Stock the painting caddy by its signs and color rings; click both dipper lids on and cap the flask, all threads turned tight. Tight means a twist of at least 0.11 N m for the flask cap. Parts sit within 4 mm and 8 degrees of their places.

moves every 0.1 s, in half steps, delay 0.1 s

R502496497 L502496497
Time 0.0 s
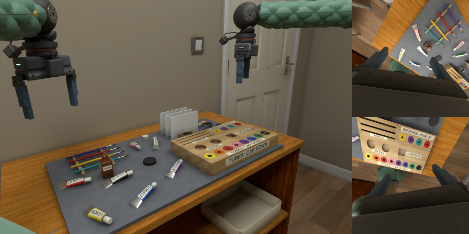C518 R560534460500600500545500589110e686483448 L423537384500600500545500589110e435499258

hold
R502498497 L501494498
L500492497
Re489498512 L501488496e501498513
L501486496e501492513
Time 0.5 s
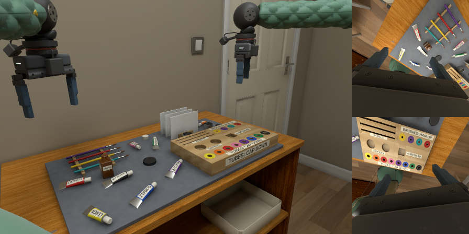C518 R560534460500600500545500589110e686482448 L423536384500600500545500589110e435498258

Re489492512 L502482497e501490513
Re488494513 L502482497e501492513
Re488490513 L501478498e501488513
Re488490513 L500476497e502484514
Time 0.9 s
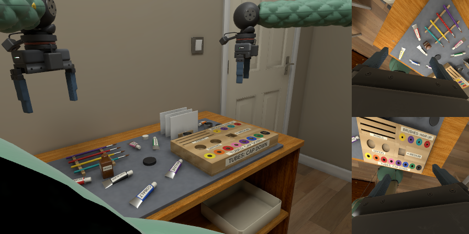C518 R560534460500600500545500589110e686479449 L423532384500600500545500589110e435494258

Re488488513 L501474496e502482514
Re488488513 L502470497e501480513
Re488486513 L502468497e501476516
Re487484515 L501466498e501474516
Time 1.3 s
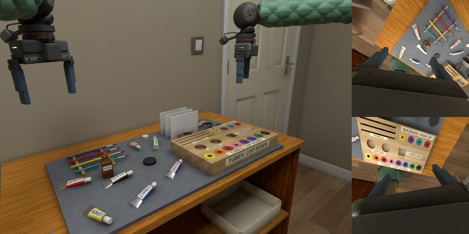C518 R560534460500600500545500589110e686475449 L423527384500600500545500589110e435489258

R501498498e488484516 L500464497e501472516
Re488482516 L502462497e501472513
Re487482515 L501462496e501470513
Re487480515 L501456496e502466514
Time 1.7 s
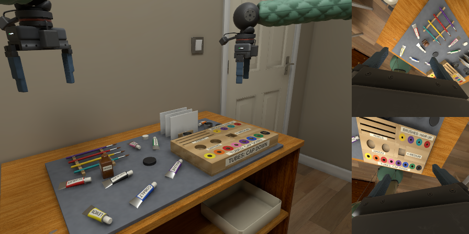C518 R560534460500600500545500589110e686470450 L423519384500600500545500589110e435481258

Re487482518 L501456496e501468516
Re487480518 L502456497e501466516
Re486478519 L501454498e501462516
Re486480519 L501454498e501462516
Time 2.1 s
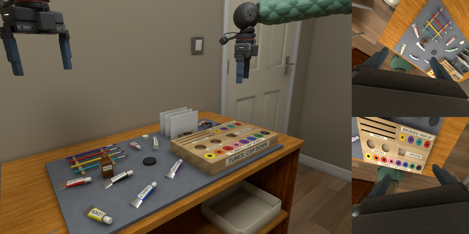C518 R560534460500600500545500589110e685463451 L423511384500600500545500589110e435473258

Re486480519 L502450497e501462516
Re484480518 L502448497e501460516
Re484482518 L501450496e501462516
Re484482518 L501448496e503460517
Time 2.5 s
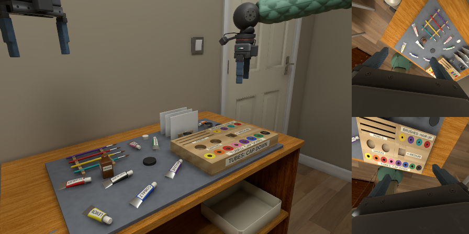C518 R560534460500600500545500589110e684456453 L423501384500600500545500589110e435463258

Re486486519 L501452496e501464516
Re485486521 L502450497e503462517
Re485488521 L501454498e501464516
Re485488521 L501454498e501462516
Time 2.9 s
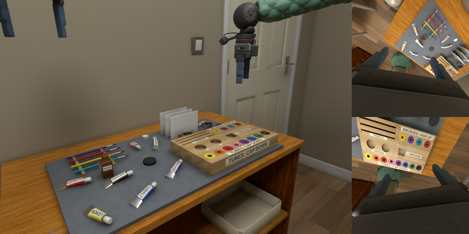C518 R560534460500600500545500589110e683449454 L423491384500600500545500589110e435454258

Re485488521 L501452496e501460516
Re483488520 L501450496e501460516
Re483490520 L501450496e503462517
Re485496521 L502458497e501466518
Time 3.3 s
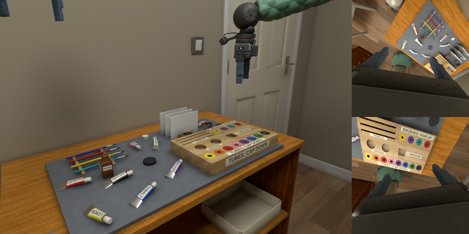C518 R560534460500600500545500589110e682443456 L423482384500600500545500589110e435445258

Re485496521 L502456497e500464517
Re485494521 L502454497e501462516
Re485496521 L502452497e503462517
Re486500519 L501452496e503464517
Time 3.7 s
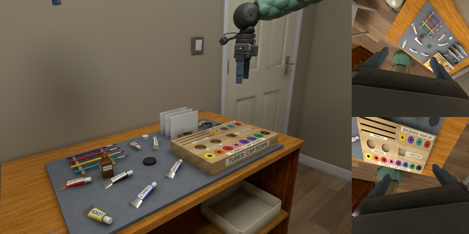C518 R560534460500600500545500589110e680437459 L423473384500600500545500589110e435436258

Re486502519 L501456496e501466518
Re486502519 L501456496e500466517
Re486502519 L502460497e500464517
Re486502519 L502458497e500462517
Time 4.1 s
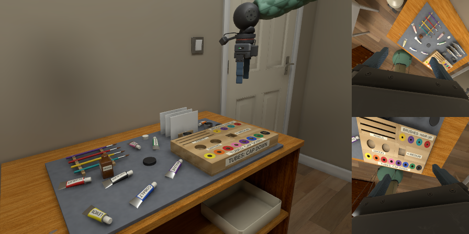C518 R560534460500600500545500589110e678433461 L423465384500600500545500589110e435427258

Re486504519 L502460497e500464517
Re488508516 L501460496e501468518
Re489510515 L501462496e501472518
Re491514513 L501466496e501476518
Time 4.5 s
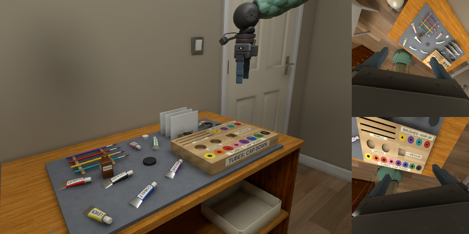C518 R560534460500600500545500589110e677429463 L423457384500600500545500589110e435419258

R501494496e491514513 L501468496e501478518
Re492516511 L501470496e501480518
Re492516511 L502472497e503482520
R501494498e493516510 L502474497e503484520
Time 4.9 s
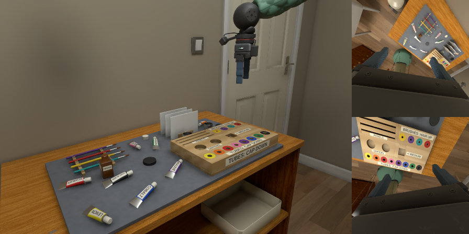C518 R560534460500600500545500589110e676427464 L423452384500600500545500589110e435413258

Re493518510 L502478497e501488518
L501480496e501492518
L501484496e503492517
R502496497 L501488496
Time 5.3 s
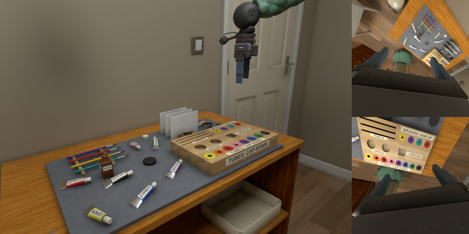C518 R560534460500600500545500589110e675426464 L423448384500600500545500589110e435410258

L502486497
Re495522506 Le500504520
hold
hold
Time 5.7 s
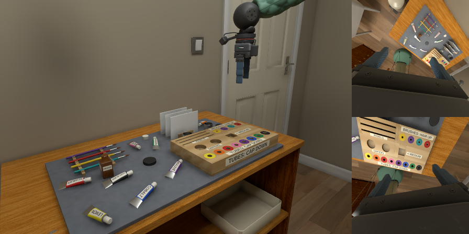C518 R560534460500600500545500589110e675425464 L423447384500600500545500589110e435409258

hold
hold
R500498500500498500460
R489514515500482500460
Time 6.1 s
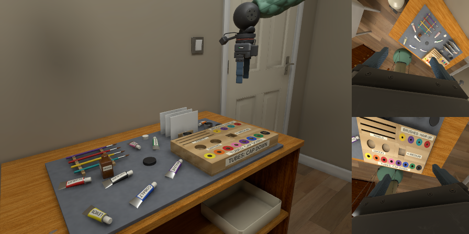C518 R560534460500600500545500590108e675426465 L423447384500600500545500589110e435409258

R476532532500462500460 L501496496
R466550547500446500467
R457560558502436501500
R454568563502428501500
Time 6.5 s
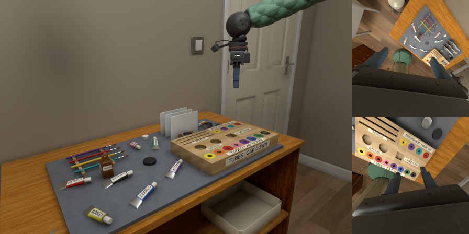C518 R553544470500600499511501599053e672444467 L423447384500600500545500589110e435409258

R451570566502424501500
R449568566503424500500
R449570567503424500500
R451570563502426501500
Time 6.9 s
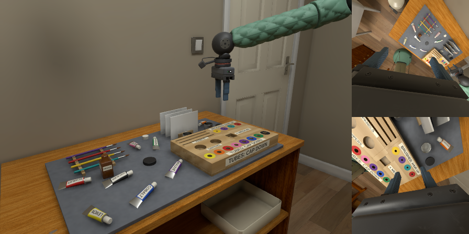C518 R542560485501600499457501590053e664471468 L423447384500600500545500589110e435409257

R456568560503432502500
R463566550503444502500
R472560534502458501500
R486550519503476500500
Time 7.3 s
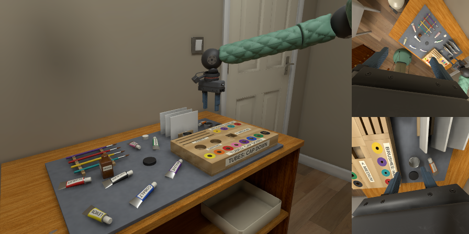C518 R534574495500600499425500566053e655486467 L423447384500600500545500589110e435409257

R494536508
R502518501502498501500
R501504498
hold
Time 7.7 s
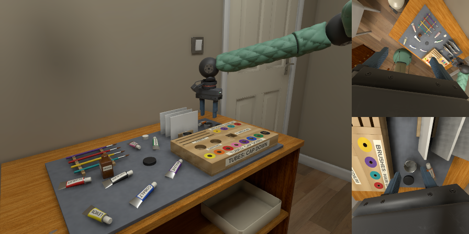C518 R534580496500600500422500563053e653490466 L423447384500600500545500589110e435409257

hold
hold
hold
R501494496
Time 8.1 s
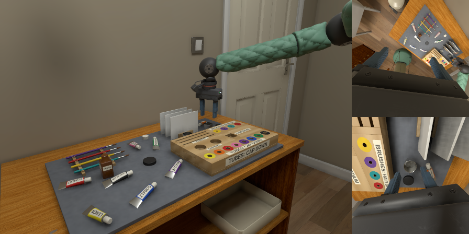C518 R533580497500600500422500563053e653490466 L423447384500600500545500589110e435409257

R502490494
hold
hold
R501496498
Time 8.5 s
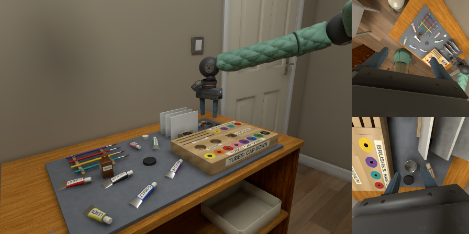C518 R534579496500600500422500563053e653489466 L423447384500600500545500589110e435409257

hold
R501504498500500500496
R501526498
R501542498
R501548498
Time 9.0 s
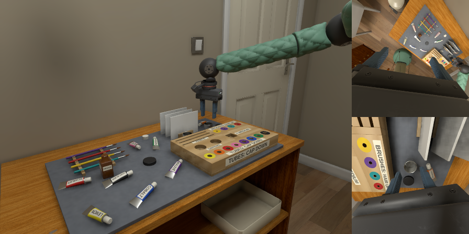C518 R534583496500600500422500563049e652493465 L423447384500600500545500589110e435409257

R501540498
R501532496
R502520497
R502508497
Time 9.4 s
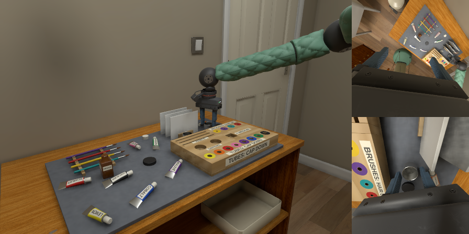C518 R533592496500600500422500563049e650497464 L423447384500600500545500589110e435409257

hold
hold
R501496498500500500460
R501496498500500500460
R501496498500500500460
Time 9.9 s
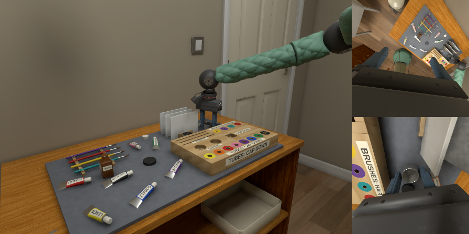C518 R533593496500600500422500563049e650497464 L423447384500600500545500589110e435409257

R501496498500500500460
R501494498501500498490
R502480497503500500490
R501460496502500501490
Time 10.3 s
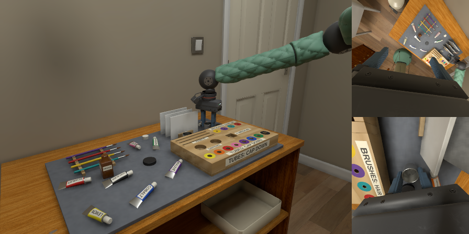C518 R533592496501600500422500563039e650496464 L423447384500600500545500589110e435409257

R501444478499500502500
R502440454496500502500
R500446426495500504500
R500452406495500504500
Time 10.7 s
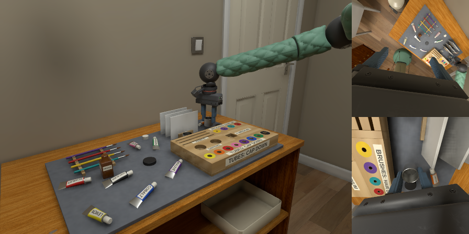C518 R533582490499600499422500563039e654490465 L423447384500600500545500589110e435409257

R501462391494500505500
R501466387494500505500
R500474386492500504500
R498476384492500504500
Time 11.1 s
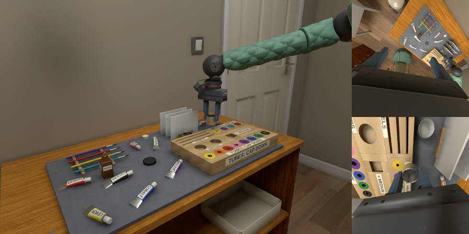C518 R533575468496600495422499563039e659486465 L423447384500600500545500589110e435409258

R500482388494500505500
R501490397494500505500
R500504418495500504500
R501518438496500502500
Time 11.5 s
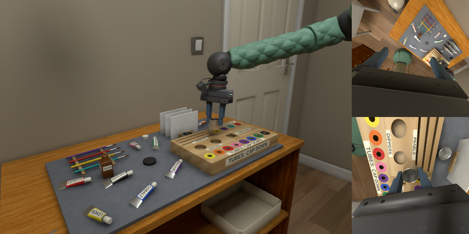C518 R533573447492599491422500563039e660488465 L423447384500600500545500589110e435409258

R500526466
R501526486
R502516497
hold
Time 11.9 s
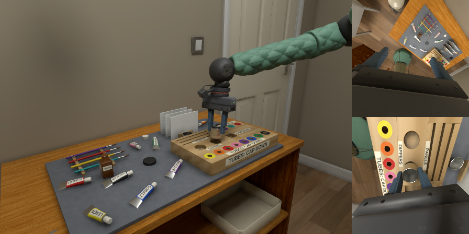C518 R533578441492599489422500563039e659492463 L423447384500600500545500589110e435409258

R501498498
hold
hold
R501500498
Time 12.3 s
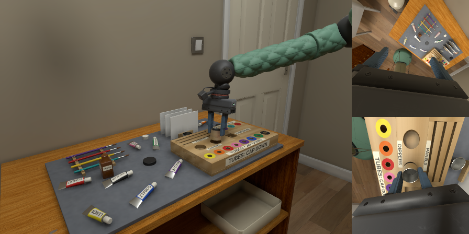C518 R533579441492599490422500563039e659492463 L423447384500600500545500589110e435409258

R500506497
R500510497
R502508497
R502508497
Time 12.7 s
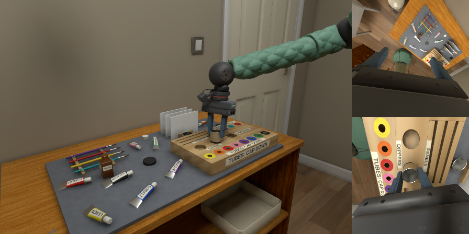C518 R533581441492599490422500563039e659493463 L423447384500600500545500589110e435409258

R502506497
R501504498
R503502500504500498500
R501504498509500494500
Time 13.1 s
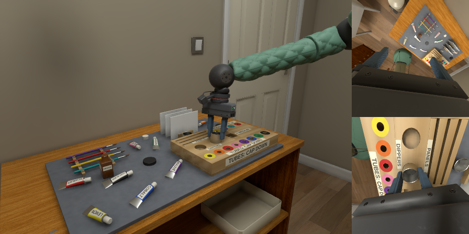C518 R533583441492599490422500563039e659494462 L423447384500600500545500589110e435409258

R500506497514500491500
R498506496514500491500
R499504494512502491500
R499502494508500493500
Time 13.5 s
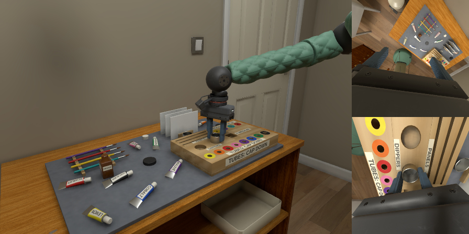C518 R533585441499600499422499563039e655499462 L423447384500600500545500589110e435409258

hold
hold
hold
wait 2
R502498497
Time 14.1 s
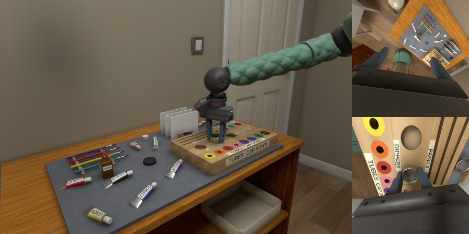C518 R533585441500600501422500563039e654500461 L423447384500600500545500589110e435409258

hold
R502500497
hold
hold
R502500497500500500510
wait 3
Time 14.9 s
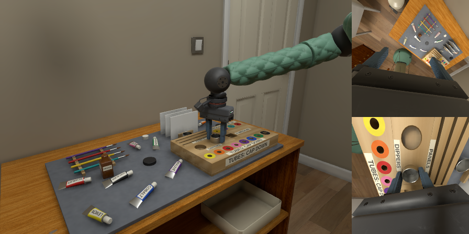C518 R533585440500600500422500563049e654500461 L423447384500600500545500589110e435409258

hold
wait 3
R500494500
hold
hold
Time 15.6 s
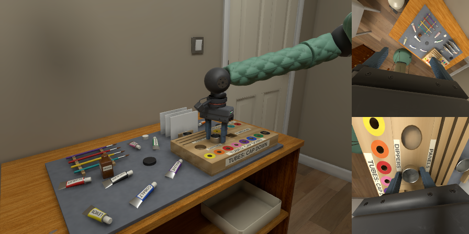C518 R533585441500600500422500563049e654500461 L423447384500600500545500589110e435409258

hold
R500478497500500500504
R497458500500496500500
R481454519500476500500
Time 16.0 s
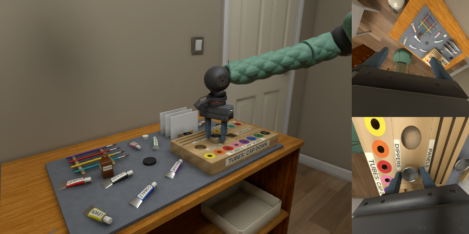C518 R532581441500600500421500562051e654498462 L423447384500600500545500589110e435409258

R463464540500454500500
R446476557500434500500
R437484568500422500500
R435492569500418500500
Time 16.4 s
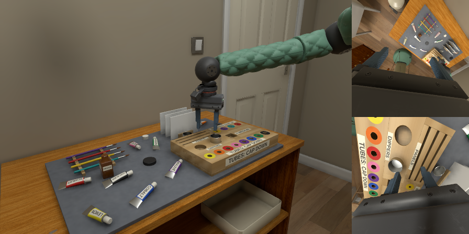C518 R522576452500600500403500523053e646498464 L423447384500600500545500589110e435409258

R437492568502422501500
R445498559502430501500
R457504545500442500500
R474516528500462500500
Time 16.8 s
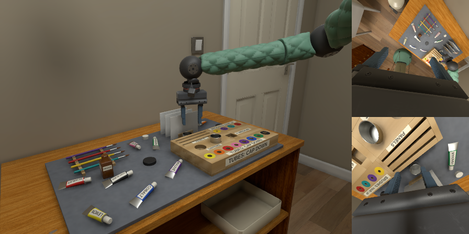C518 R510577465500600499404500474053e636500465 L423447384500600500545500589110e435409258

R485522517502478501500
R494516505
hold
hold
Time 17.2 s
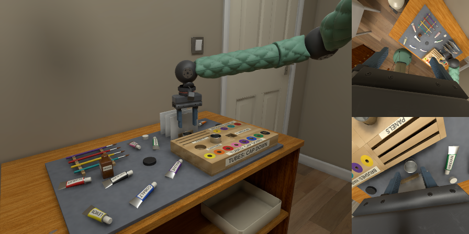C518 R508580467500600500407500464053e633502465 L423447384500600500545500589110e435409258

hold
R502518497500500500496
R502538497
R501548496
R500540497
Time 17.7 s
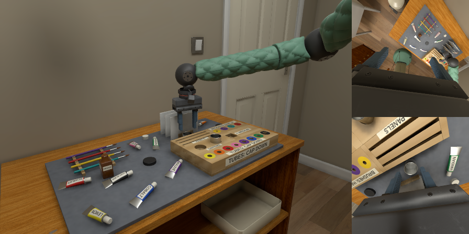C518 R508586467500600500407500464049e632505464 L423447384500600500545500589110e435409258

R501532498
R501522498
R501510496
hold
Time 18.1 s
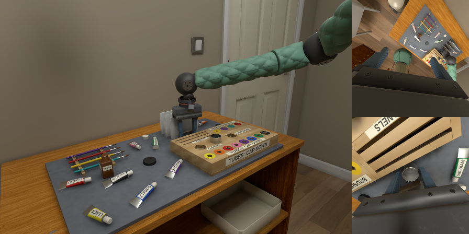C518 R508593467500600500407500464049e632507463 L423447384500600500545500589110e435409258

R501496498
hold
R501498498500500500460
R501496498500500500460
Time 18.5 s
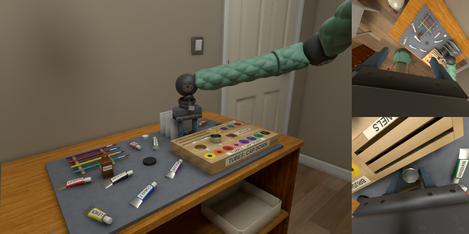C518 R508593467500600500407500464044e632507462 L423447384500600500545500589110e435409258

R501496498500500500460
R500496497500500500490
R501492496502500501490
R502476497502500501490
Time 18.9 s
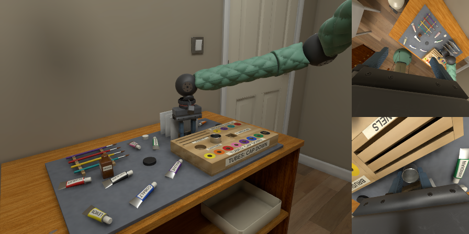C518 R508592467500600500407500464038e632507463 L423447384500600500545500589110e435409258

R501456498500500500500
R502432497
R504422488
R512428457496500499500
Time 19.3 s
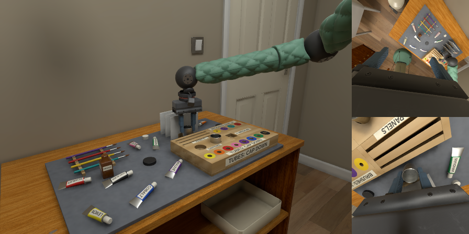C518 R508581466500600500407500464038e634502465 L423447384500600500545500589110e435409258

R520448418491500496500
R528464394489500495500
R529476387488500496500
R529488390488500496500
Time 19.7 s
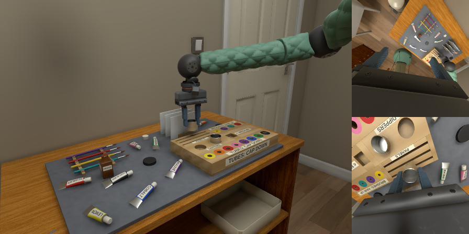C518 R513573448502600493407500464038e637500465 L423447384500600500545500589110e435409258

R526496400491500496500
R521508421492500497500
R515520442492498497500
R509526467
